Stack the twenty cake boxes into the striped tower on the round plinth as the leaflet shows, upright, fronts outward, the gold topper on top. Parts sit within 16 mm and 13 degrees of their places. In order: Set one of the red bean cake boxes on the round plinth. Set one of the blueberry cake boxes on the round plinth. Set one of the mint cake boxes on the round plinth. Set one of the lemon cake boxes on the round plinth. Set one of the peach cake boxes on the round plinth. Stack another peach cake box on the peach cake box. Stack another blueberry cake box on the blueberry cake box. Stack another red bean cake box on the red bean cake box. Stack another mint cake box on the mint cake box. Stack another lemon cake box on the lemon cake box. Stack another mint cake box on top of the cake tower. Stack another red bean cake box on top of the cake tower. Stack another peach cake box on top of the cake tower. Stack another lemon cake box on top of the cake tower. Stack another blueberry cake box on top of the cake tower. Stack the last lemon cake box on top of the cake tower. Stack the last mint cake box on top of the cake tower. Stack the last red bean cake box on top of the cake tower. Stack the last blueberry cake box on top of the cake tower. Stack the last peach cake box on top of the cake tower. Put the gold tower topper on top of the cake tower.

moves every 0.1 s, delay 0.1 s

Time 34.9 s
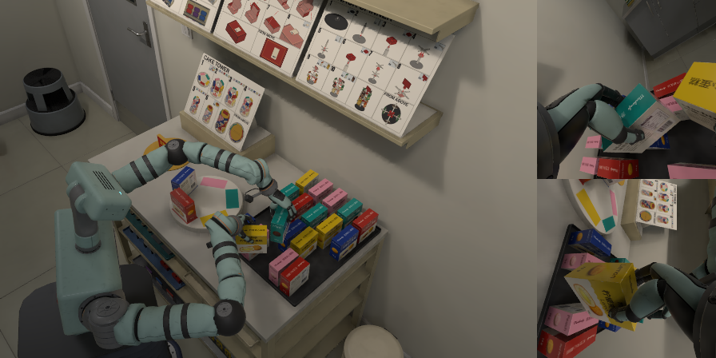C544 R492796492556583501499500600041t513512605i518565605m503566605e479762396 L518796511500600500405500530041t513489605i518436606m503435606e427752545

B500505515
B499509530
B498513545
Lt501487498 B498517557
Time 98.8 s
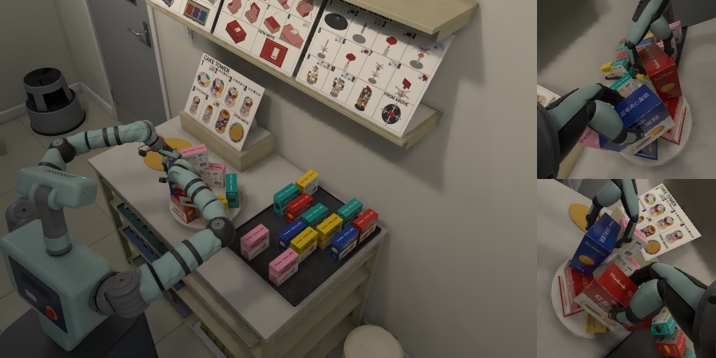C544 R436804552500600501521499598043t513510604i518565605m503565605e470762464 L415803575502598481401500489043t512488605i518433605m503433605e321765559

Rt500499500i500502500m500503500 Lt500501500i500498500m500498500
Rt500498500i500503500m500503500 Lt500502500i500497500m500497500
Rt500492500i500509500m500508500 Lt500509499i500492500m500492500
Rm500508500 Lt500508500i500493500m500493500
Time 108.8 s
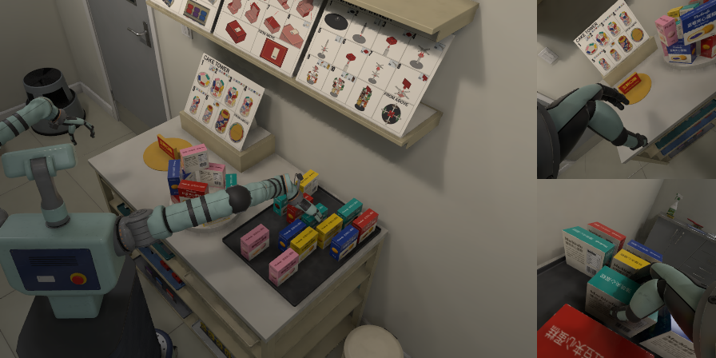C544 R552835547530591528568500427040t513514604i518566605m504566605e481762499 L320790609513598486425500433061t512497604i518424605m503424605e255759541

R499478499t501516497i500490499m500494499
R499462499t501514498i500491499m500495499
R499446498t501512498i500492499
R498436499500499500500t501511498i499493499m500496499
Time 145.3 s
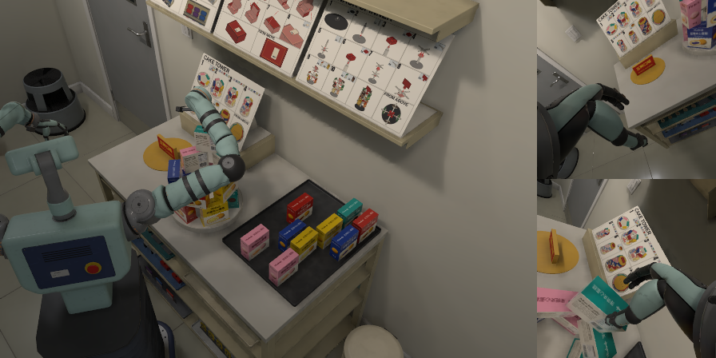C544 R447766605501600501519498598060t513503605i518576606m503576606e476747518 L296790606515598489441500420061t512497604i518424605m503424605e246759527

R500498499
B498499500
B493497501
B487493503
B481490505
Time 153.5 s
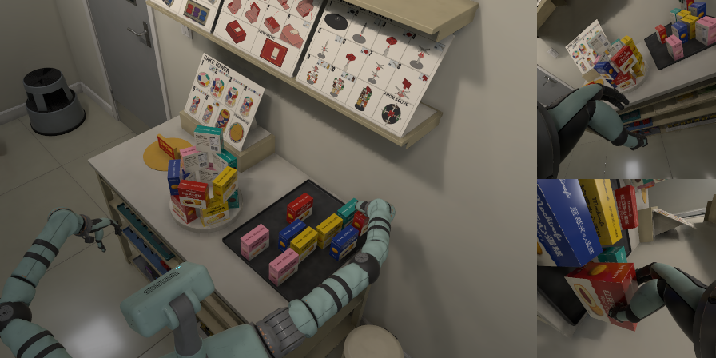C544 R601816540541583538431500573041t513512605i518565606m504565606e575770439 L380790479517598492459500409061t512497604i518424605m503424605e347759391

R489430497500501500500t500509499m500496499
R477430496500503500500t500511499i500494499m500495499
R463430494500505500500t500515498i500492499m500494499
R453431493500507501500t500517498i500491499
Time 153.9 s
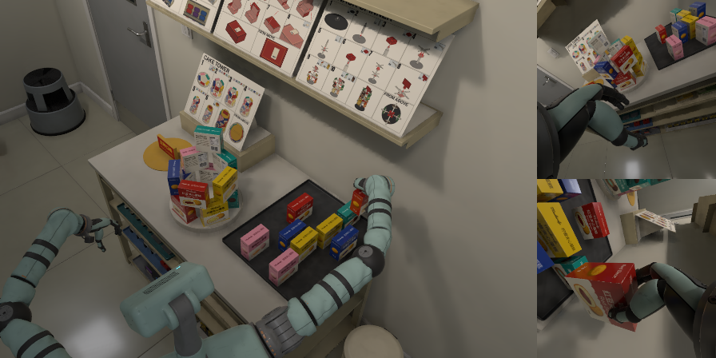C544 R593790539542583537434500575041t513511605i518565605m504565606e575758436 L380790480517598492459500409061t512497604i518424605m503424605e347759391

R448433493500508501500t500517497
R446440493500508500500t500516497m500493498
R445448494501508500500t500515497
R445458494501508501500t500514498i500492499
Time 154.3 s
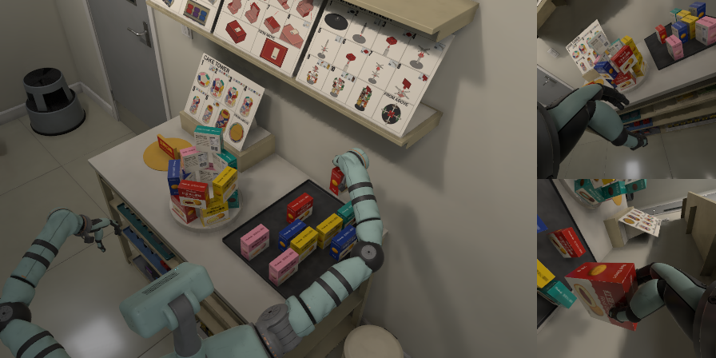C544 R568760535547583531445500583041t513512604i518565605m503565606e572753438 L380790479517598492459500409061t512497604i518424605m503424605e347759391

R445467493500508501500
R448476493500507500500
R453486494500507500500
R460493495500506500500
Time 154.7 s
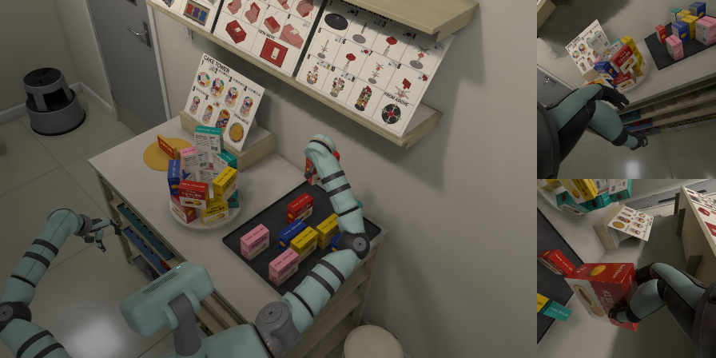C544 R546749533550583525455500590041t513512604i518565605m503565605e564753448 L380790480517598492459500409061t512497604i518424605m503424605e347759391

R468497496500504500500
R477499496500503500500
R485499496
R492498497
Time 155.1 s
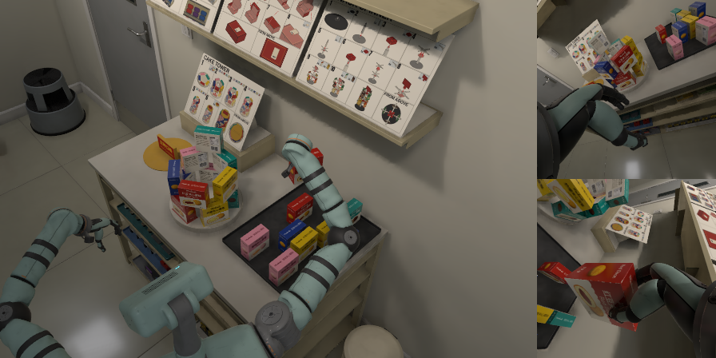C544 R536749531552582523460500592041t513512604i518565605m503565605e559753452 L380790480517598492459500409061t512497604i518424605m503424605e347759391

R496498498
R498499498500500501500
hold
R500498499
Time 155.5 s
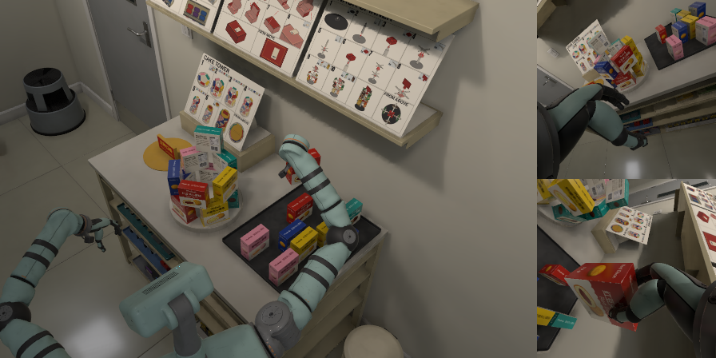C544 R535749531551583523460499592041t513512604i518565605m503565605e559753453 L380790479517598492459500409061t512497604i518424605m503424605e347759391

B502502500
B507509500
B513517500
B520525501
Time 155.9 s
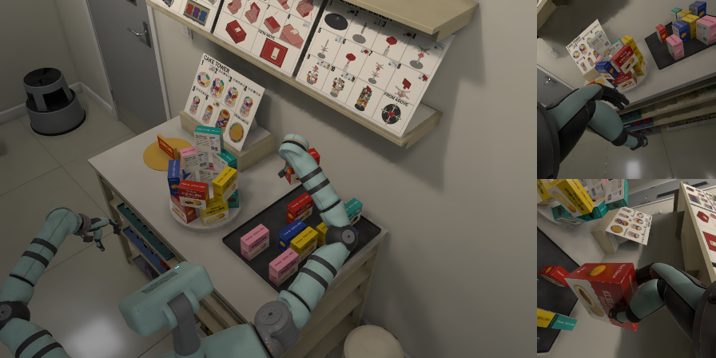C544 R532749532551583523460499592041t513512604i518565605m503565605e554753454 L377790480517598492458500409061t512497604i518424605m503424605e343759392

R493497499 B527533501
B532540501
B535544501
B538548501
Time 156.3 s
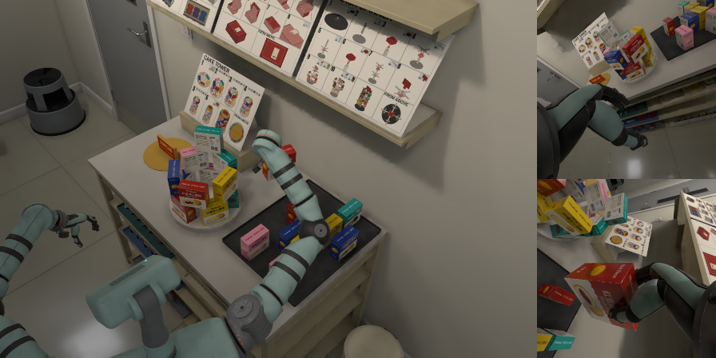C544 R512749537551583523460500591041t513512604i518565605m503565605e539753458 L357791485517598492459500409061t512497604i518424605m503424605e328759396

B540550501
B541551501
B541550502
B539548502
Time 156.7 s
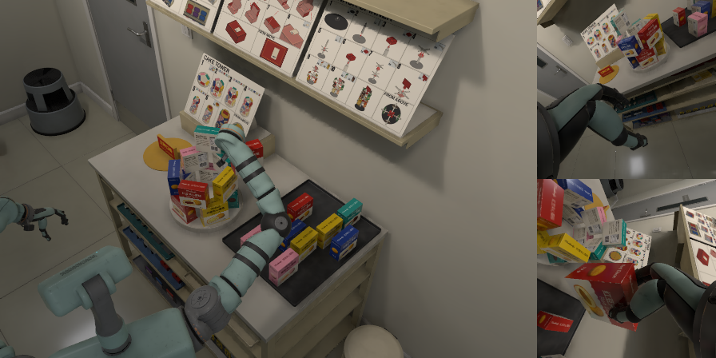C544 R480749545551583523459499591041t513512604i518565605m503565605e505753467 L326790492517598492459500409061t512497604i518424605m503424605e294759403

B535545501
B531540501
B526533501
B521525500
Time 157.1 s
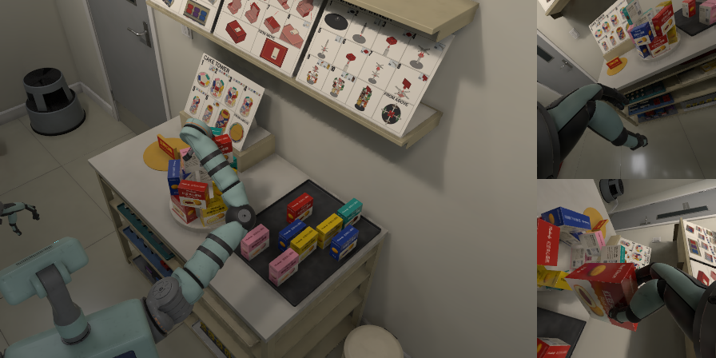C544 R459749550551583523459500591041t513512604i518565605m503565605e487753471 L304791496518598492460500409061t512497604i518424605m503424605e276759407

B514517500
B507509500
hold
hold
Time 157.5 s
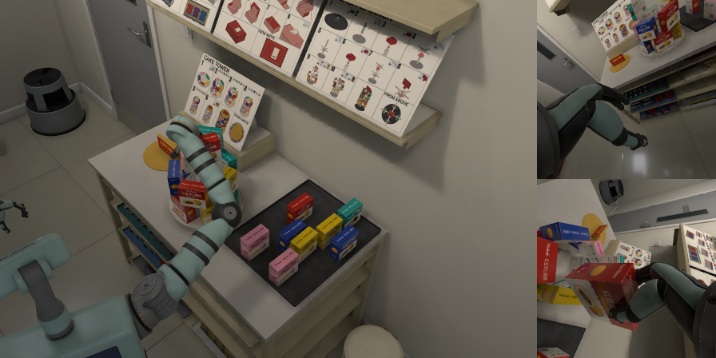C544 R451749552551583523459500591041t513512604i518565605m503565605e477753473 L297791498517598492459500409061t512497604i518424605m503424605e265758409

hold
hold
hold
hold
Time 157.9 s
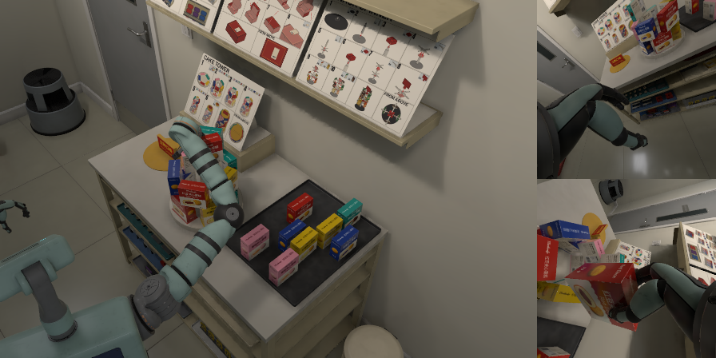C544 R452749552551583523459500591041t513512604i518565605m503565605e477753473 L298790498517598492459500409061t512497604i518424605m503424605e266759410

hold
hold
R501499499
R502502501500500501500
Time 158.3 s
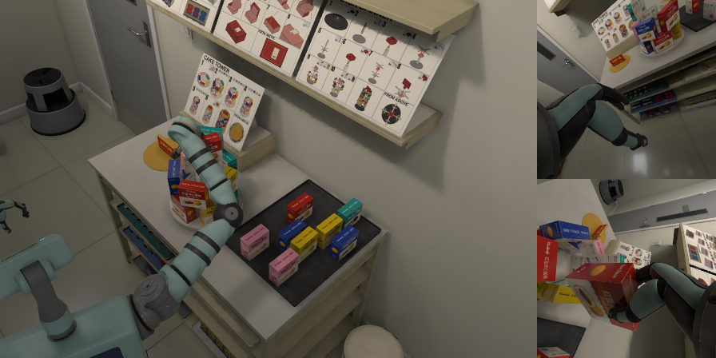C544 R452749552551583523459499591041t513512604i518565605m503565605e477753473 L298790498517598492459500409061t512497604i518424605m503424605e266759410

R502511502
R501521501
R501530499
R501536498
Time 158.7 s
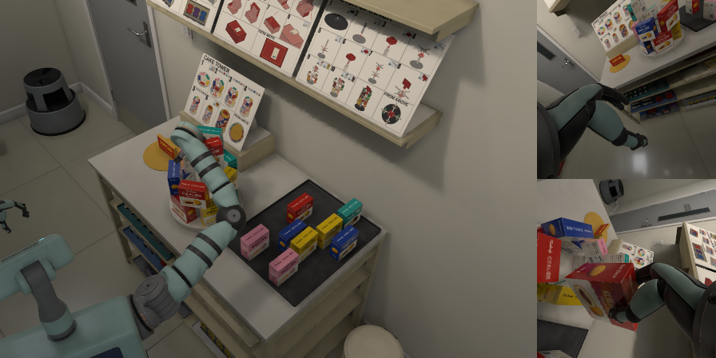C544 R453759553550583523459499591041t513512604i518565605m503565605e481756471 L297790498517598492459500409061t512497604i518424605m503424605e266759410

R500535498m500494499
R499531498
R499525498
R500520498
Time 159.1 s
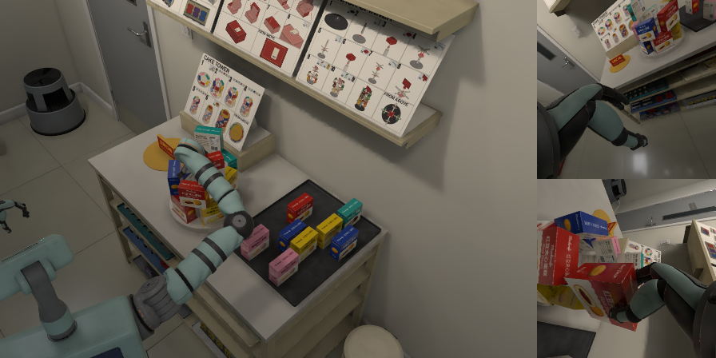C544 R453774553550583523459499591041t513512604i518565605m503565606e485759467 L298790498517598492459500409061t512497604i518424605m503424605e266759410

R500514498
R499509498
R499505498
R500501499t501511499i500494499m500496499
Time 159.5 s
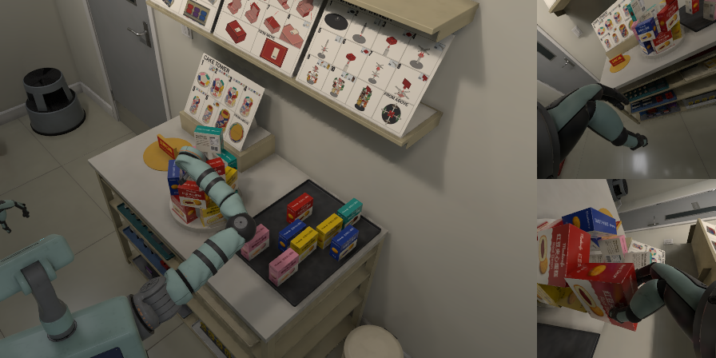C544 R453779553550583523459499591041t513512604i518565605m503565606e486759466 L298790498517598492459500409061t512497604i518424605m503424605e266759410

R500499499t500504500i500498500m500498500
R499499498t500499500i500501500m500501500
R499499498t500499500i500502500
Rt500499500i500502500m500502500
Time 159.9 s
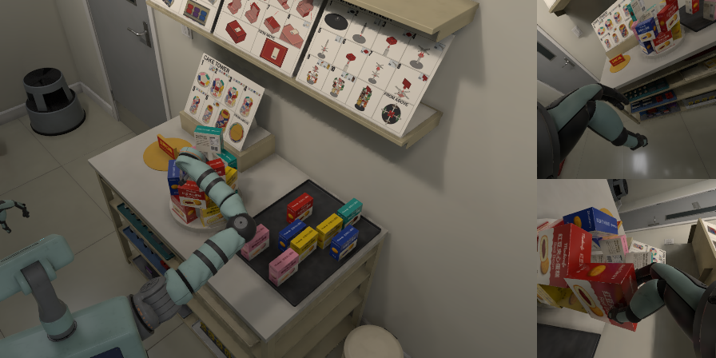C544 R453780553550583523459499591044t513510605i518567606m503567606e486759466 L298790498517598492459500409061t512497604i518424605m503424605e266759410

Rt500498500i500502500m500503500
Rt500495500i500505500m500507500
Rt500493500i500508500m500508500
R500497498
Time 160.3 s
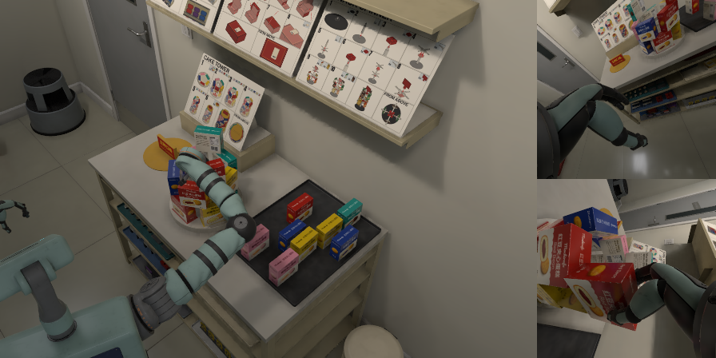C544 R453780553550583523459499591054t513506605i518572606m503573606e486759466 L298790498517598492459500409061t512497604i518424605m503424605e266759410

R500495498
R500487498t500499500i499501500
R499478498
R499474499500500500500
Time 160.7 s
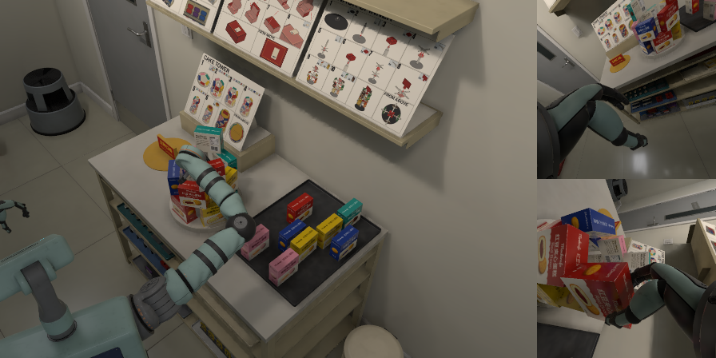C544 R453775553550584523459499591060t513503605i518576606m503576606e486759467 L298790498517598492459500409061t512497604i518424605m503424605e266759410

R499475499
R500480498
R500486498
R500492498
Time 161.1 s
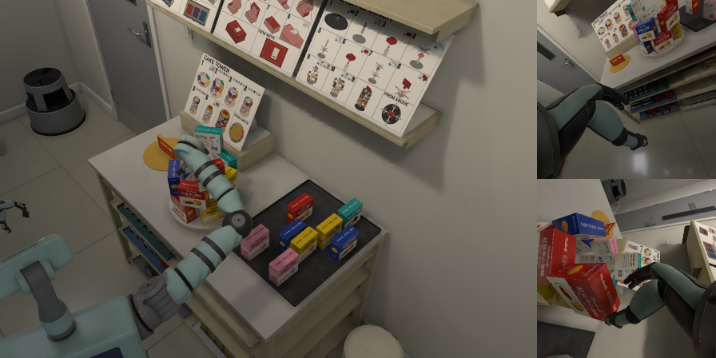C544 R453767553550584523459500591060t513503605i517575606m503576606e483758469 L297790498517598492459500409061t512497604i518424605m503424605e266759410

R499496498500500500500
hold
hold
L505493496500505500500
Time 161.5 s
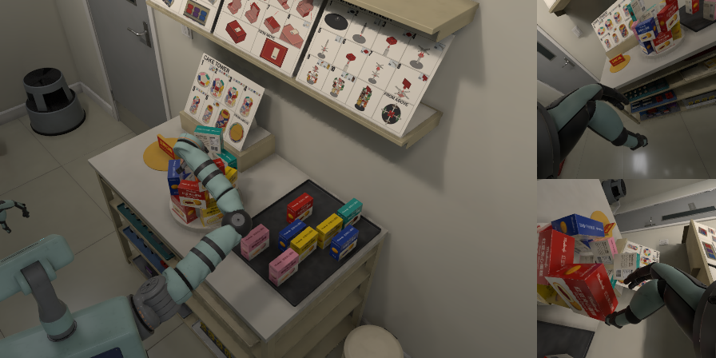C544 R453766553550584523459500591060t513503605i517575606m503576606e483758469 L298790498517598492459500409061t512497604i518424605m503424605e266759410

L511486492500511500500
L520476486500519499500
L529467482499527499500
L532464481499529499500
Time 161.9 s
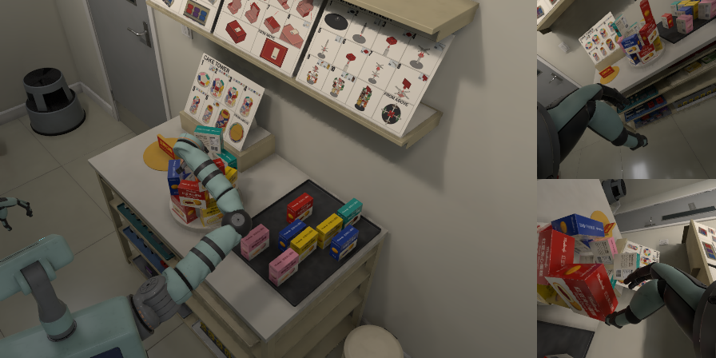C544 R453766553550584523459500591060t513503605i517575606m503576606e483758469 L306781493515598487436500423061t512497604i518424605m503424605e269756413

L530465482499528499500e521492520
L525471484499524500500e520498518
R500498499 L519478488500518500500e518500517
L512485491500512499500e513500512
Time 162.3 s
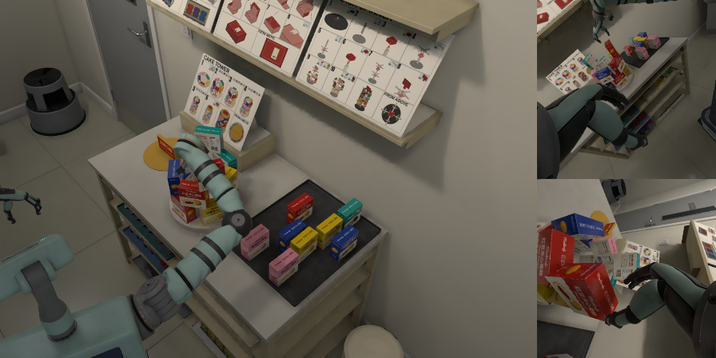C544 R453767553550584523459500591060t513503605i517575606m503576606e483758469 L317769487510598483413500450061t512497604i518424605m503424605e276754420

L507490493499508499500e510500508
L503495496e507501506
L501498498
hold
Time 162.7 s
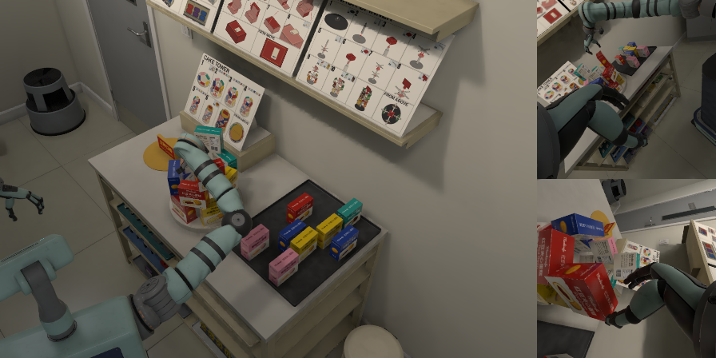C544 R453767553550584523459500591060t513503605i517575606m503576606e483758469 L319767486509598481410500457061t512497604i518424605m503424605e278754422

hold
hold
hold
L498499497
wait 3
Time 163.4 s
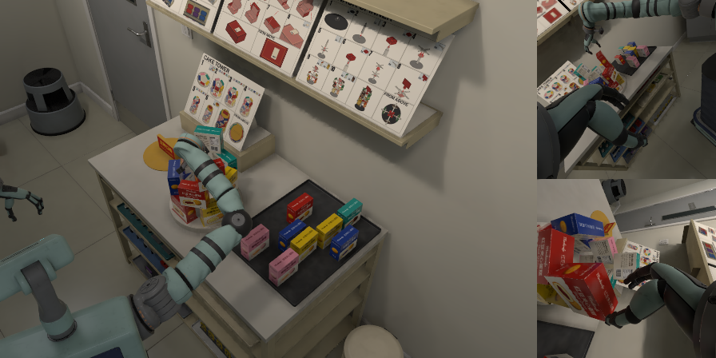C544 R453766553550584523459500591060t513503605i517575606m503576606e483758469 L319767486509598481410500457061t512497604i518424605m503424605e278754421

B500500498
B501498493
B503496485
B504494476
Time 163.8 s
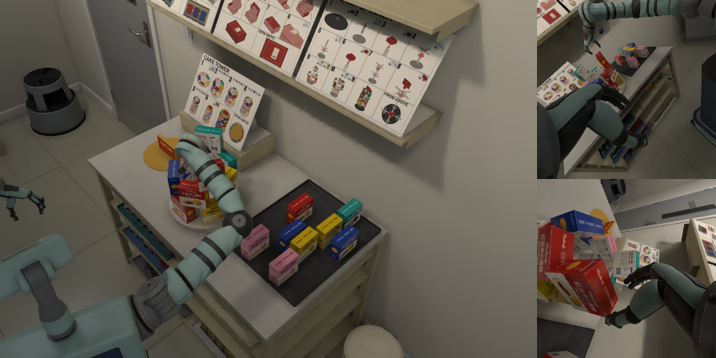C544 R457766552550584522461500592060t513503605i517575606m503576606e486758468 L322767488509598481409500459061t512497604i518424605m503424605e280754425

B505493468
B506491461
B507489454
B507487447
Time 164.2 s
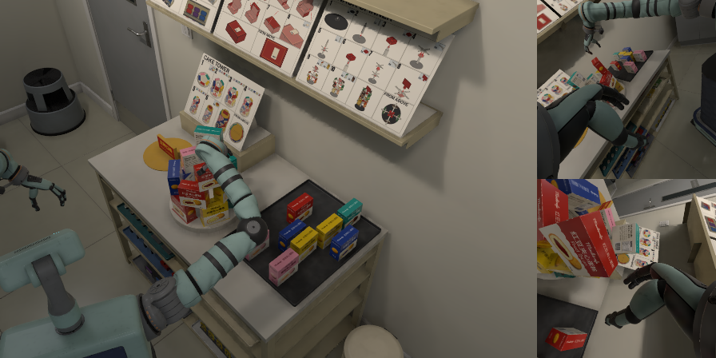C544 R481766547553584516472500596060t513503605i517575606m503576606e499758460 L338767499507598480405500470061t512497604i518424605m503424605e289754441

B508485441
B509484436
L501498499 B510483431
B511482427
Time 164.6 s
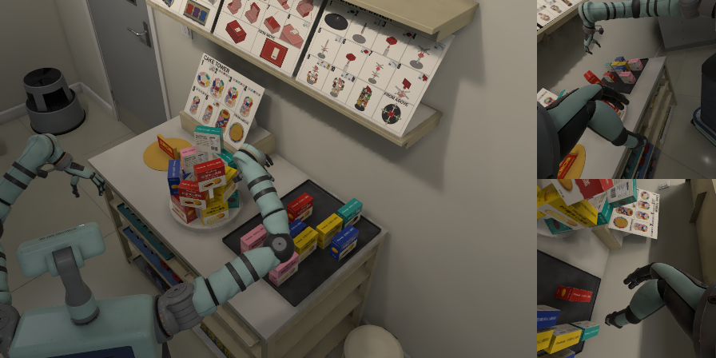C544 R518766532555584505491500600060t513503605i517575606m503576606e519758442 L369767512503598479401500489061t512497604i518424605m503424605e309754465

B511481423
B511480421
B511480419
B511480418
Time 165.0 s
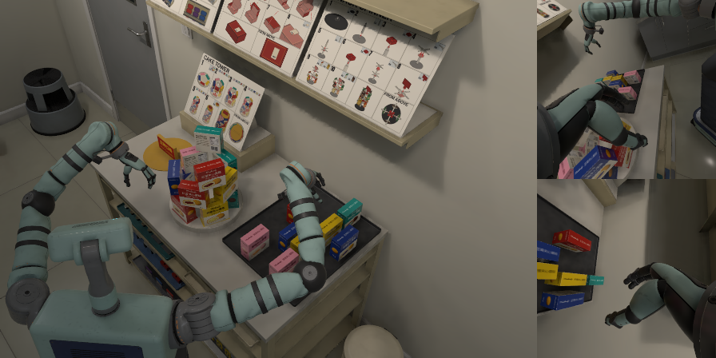C544 R559767504554584492516500599060t513503605i517575606m503576606e538758416 L410767521497598479401500513061t512497604i518424605m503424605e340754489

B511480419
B511480420
B511480421
B511481423
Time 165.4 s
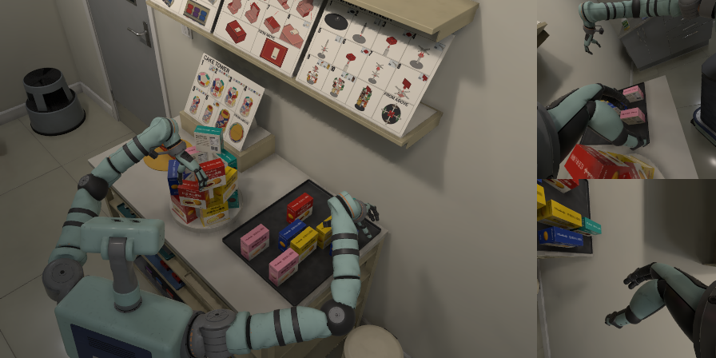C544 R593767465550584479539500592060t513503605i517575606m503576606e551758386 L452767519492598480407500537061t512497604i518424605m503424605e377754505

B510482427
B510483431
B509484436
B508485441
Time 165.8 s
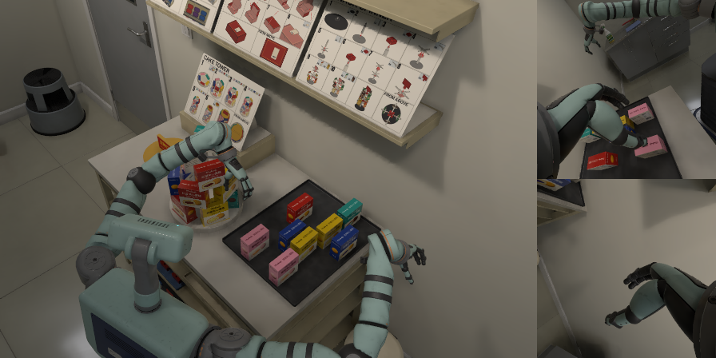C544 R613767426545584469558500581060t513503605i517575606m503576606e556758358 L488766508488598482417500556061t512497604i518424605m503424605e411754511

B508487447
B507489454
B506491461
B505493468
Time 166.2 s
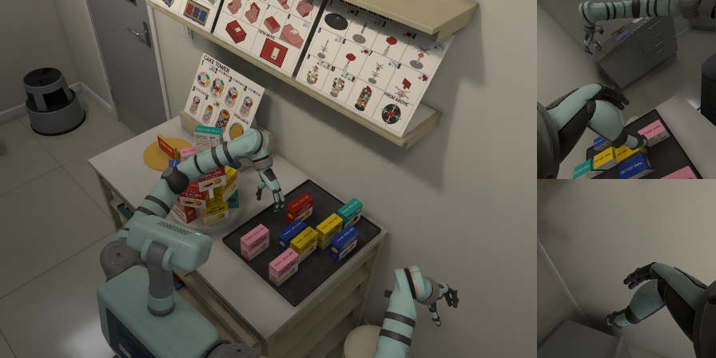C544 R623767398540584462569500572060t513503605i517575606m503576606e555758339 L510767497486598484426500567061t512497604i518424605m503424605e435754511

B503494476
B502496485
B501498493
hold
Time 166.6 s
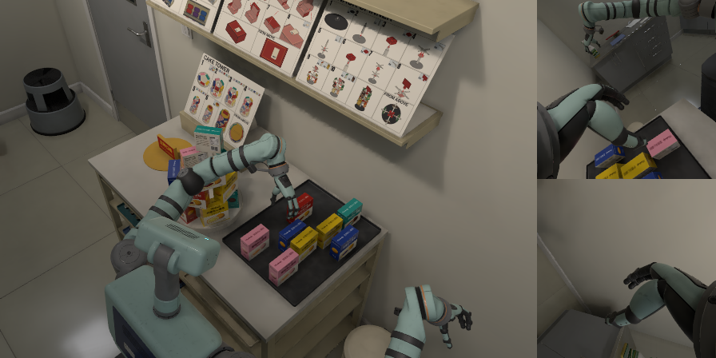C544 R625767387538584460573500568060t513503605i517575606m503576606e555758331 L517766492485598485430500571061t512497604i518424605m503424605e443754510

hold
hold
hold
hold
